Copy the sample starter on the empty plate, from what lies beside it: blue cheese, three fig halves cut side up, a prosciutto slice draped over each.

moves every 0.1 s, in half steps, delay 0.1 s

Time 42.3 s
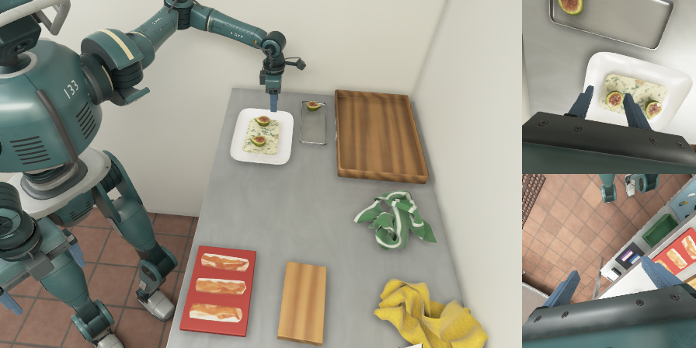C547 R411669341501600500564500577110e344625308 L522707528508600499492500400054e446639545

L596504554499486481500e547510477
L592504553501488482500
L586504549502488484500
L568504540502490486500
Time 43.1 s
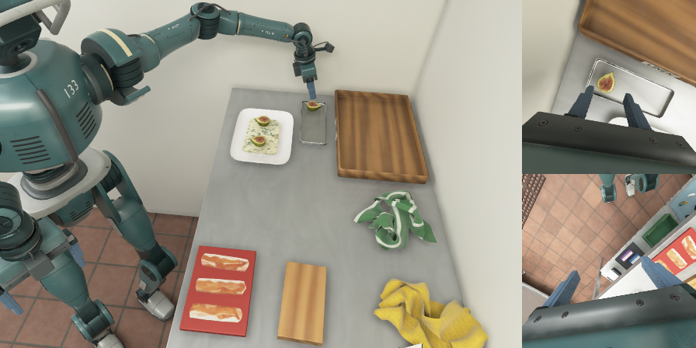C547 R411669341501600500564500577110e344625308 L550708545526597501506500400054e463640536

hold
hold
L501524502500502500500
L503544505500504500500
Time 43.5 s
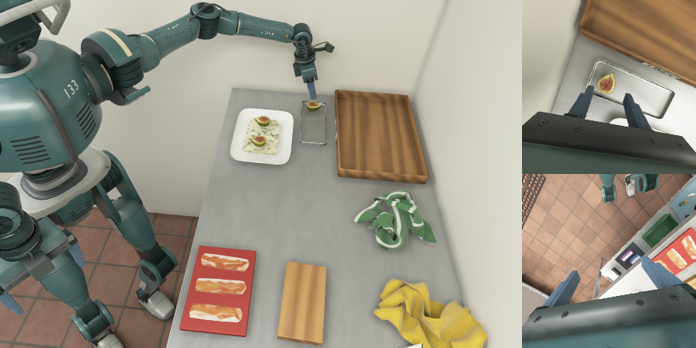C547 R411669341501600500564500577110e344625308 L550708545526597501506500400054e463640536

L507552506500504500500
L507550504
L508544502
L508534500
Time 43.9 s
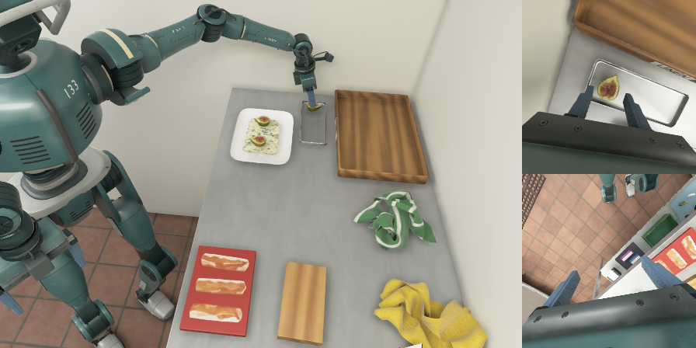C547 R411669341501600500564500577110e344625308 L552720546526597501504500400054e469641532

L506518502
L502506501
hold
L500500500500500500497
